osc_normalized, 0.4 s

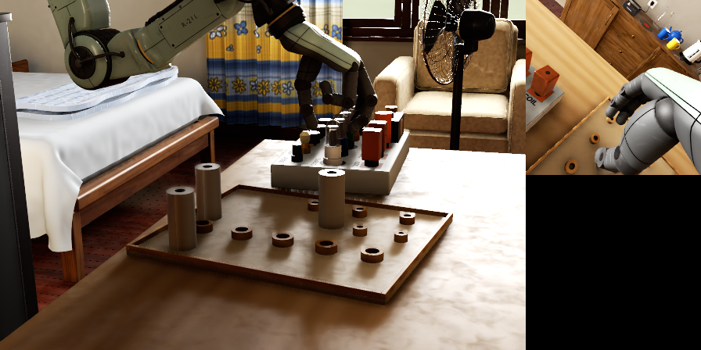R 644 -42 162, 1 0 -100, 99 11 0, 48, tips 19 22 149, 31 90 150, 8 90 150, -13 49 79. Camera 911 -1252 433, -29 91 -28, 95 30 -2

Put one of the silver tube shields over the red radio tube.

[0.068, -0.326, -0.072, 0.012, 0.006, -0.389, 0.16, 0.000, 0.000, 0.000, 0.000, 0.000, 0.000, 0.000, 0.000, 0.000, 0.000, 0.000, 0.000]
